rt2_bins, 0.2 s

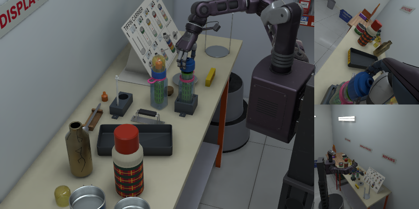R 442 -108 1068, 0 0 -100, 5 100 0, 51, tips 13 9 104, 20 72 105, 5 73 105, -9 35 47, -18 35 43. Base. Camera -338 1240 2030, 45 -66 -60, -83 -56 -1

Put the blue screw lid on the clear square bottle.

0 128 129 128 128 128 193 141 128 128 128 128 128 128 128 128 128 128 128 128 128 128 128 128 128 128
